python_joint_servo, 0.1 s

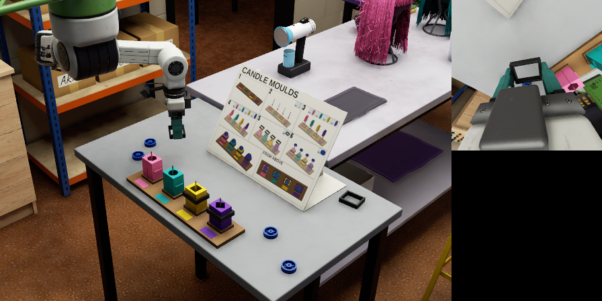R joints -82 71 106 102 -67 -79 9, 696 179 967, 1 0 -100, -55 -83 -1, 58. Torso joints 593. Base. Camera -291 -1131 1944, 57 62 -54, 74 -67 0
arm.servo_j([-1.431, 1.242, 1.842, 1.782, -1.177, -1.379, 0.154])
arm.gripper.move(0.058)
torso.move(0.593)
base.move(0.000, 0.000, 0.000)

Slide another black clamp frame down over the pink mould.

arm.servo_j([-1.567, 1.235, 1.861, 2.010, -1.147, -1.461, -0.196])
arm.gripper.move(0.048)
